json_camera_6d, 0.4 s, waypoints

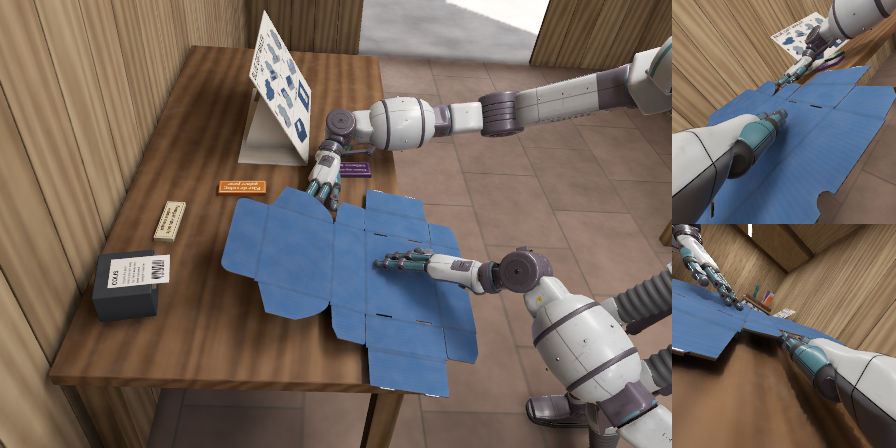R -47 -19 1406, -21 94 28, -27 22 -94, 35, tips 72 128 92, 38 176 120, 6 190 126. L 209 163 1223, -30 63 71, 86 50 -9, 37, tips 72 -128 92, 37 -177 120, 6 -193 122. Base. Camera 1673, 7 -74 -67
{"right": {"position": [-0.047, -0.019, 1.406], "rotation": [0.941, 0.268, -0.205, -0.267, 0.219, -0.939], "gripper": 0.035, "thumb": [0.072, 0.128, 0.092], "index": [0.038, 0.176, 0.120], "middle": [0.006, 0.190, 0.126]}, "left": {"position": [0.209, 0.163, 1.223], "rotation": [0.414, -0.589, 0.694, 0.861, 0.501, -0.088], "gripper": 0.037, "thumb": [0.072, -0.128, 0.092], "index": [0.037, -0.177, 0.120], "middle": [0.006, -0.193, 0.122]}, "base": [0.000, 0.000, 0.000]}

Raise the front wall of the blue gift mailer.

{"right": {"position": [-0.047, -0.019, 1.405], "rotation": [0.941, 0.268, -0.205, -0.266, 0.217, -0.939], "gripper": 0.035, "thumb": [0.072, 0.128, 0.092], "index": [0.037, 0.177, 0.120], "middle": [0.006, 0.189, 0.126]}, "left": {"position": [0.210, 0.167, 1.226], "rotation": [0.414, -0.591, 0.692, 0.864, 0.495, -0.094], "gripper": 0.036, "thumb": [0.072, -0.128, 0.092], "index": [0.037, -0.177, 0.120], "middle": [0.006, -0.192, 0.124]}, "base": [0.000, 0.000, 0.000]}
